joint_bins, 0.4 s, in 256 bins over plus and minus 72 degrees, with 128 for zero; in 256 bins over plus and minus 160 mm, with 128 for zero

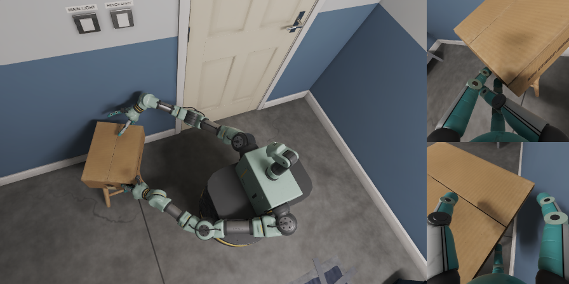R joints 38 54 5 53 96 -77 94, 604 -650 604, 80 14 -59, -14 -90 -40, 142, tips 0 -82 147, 70 40 147, -71 42 146. L joints 68 -15 -78 45 -138 33 -78, 657 -292 573, 53 -67 -52, -75 -65 8, 31, tips 0 -34 130, 15 -13 156, -14 -8 155. Torso joints 21. Camera 563 161 1931, -30 -35 -89, -91 39 15

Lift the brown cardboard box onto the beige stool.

125 123 139 123 133 138 98 238 128 128 128 128 128 128 128 127 128 121 122 135 118 104 114 142 27 128 128 128 126 128 127 127 128 128 128
